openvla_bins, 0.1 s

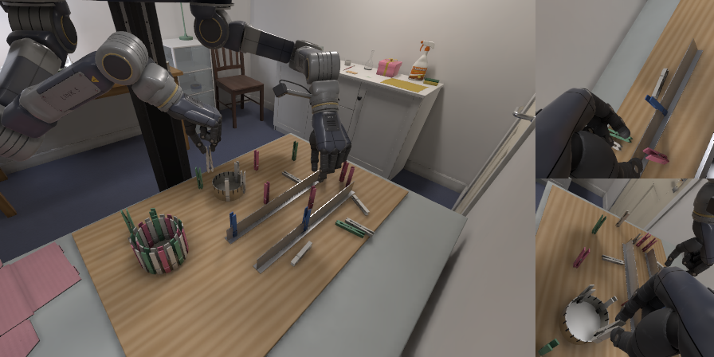R -143 -74 584, 0 78 62, 94 -20 26, 0, tips 15 36 124, 17 56 126, 7 45 63, -10 43 56, -22 42 51. L 121 -16 588, -4 79 62, -20 -61 77, 14, tips 15 -26 124, 15 -68 125, 6 -43 74, -10 -40 66, -21 -40 59. Base. Camera 473, 4 -79 -61

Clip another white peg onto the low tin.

128 128 129 128 128 128 0 128 128 128 128 128 128 128 128 128 128 128 128 128 128 128 128 128 128 128 128 128 38 128 128 128 128 128 128 128 128 128 128 128 128 128 128 128 128 128 128
